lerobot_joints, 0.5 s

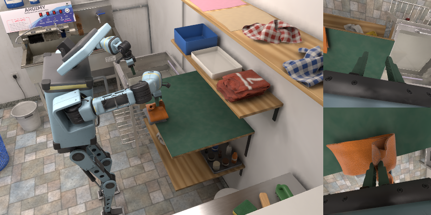R joints 109 9 -112 81 -79 75 69, 481 -29 998, 1 -7 -100, 0 -100 7, 7. L joints 91 69 -77 122 -99 90 52, 406 324 1063, 19 0 -98, 1 100 0, 42. Torso joints 510. Base. Camera 157 -1357 2092, 20 75 -64, 95 -30 -5
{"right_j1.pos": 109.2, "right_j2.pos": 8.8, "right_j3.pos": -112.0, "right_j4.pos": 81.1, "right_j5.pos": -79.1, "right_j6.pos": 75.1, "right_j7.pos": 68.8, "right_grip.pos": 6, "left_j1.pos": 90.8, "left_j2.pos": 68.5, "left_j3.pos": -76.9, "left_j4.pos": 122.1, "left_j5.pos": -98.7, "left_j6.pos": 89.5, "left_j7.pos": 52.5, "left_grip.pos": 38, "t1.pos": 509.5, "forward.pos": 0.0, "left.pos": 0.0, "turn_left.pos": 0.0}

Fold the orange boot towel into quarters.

{"right_j1.pos": 106.4, "right_j2.pos": -6.1, "right_j3.pos": -113.4, "right_j4.pos": 65.0, "right_j5.pos": -78.1, "right_j6.pos": 82.3, "right_j7.pos": 67.9, "right_grip.pos": 4, "left_j1.pos": 90.8, "left_j2.pos": 68.5, "left_j3.pos": -76.9, "left_j4.pos": 122.1, "left_j5.pos": -98.7, "left_j6.pos": 89.5, "left_j7.pos": 52.5, "left_grip.pos": 38, "t1.pos": 509.5, "forward.pos": -0.2, "left.pos": 0.0, "turn_left.pos": 0.0}
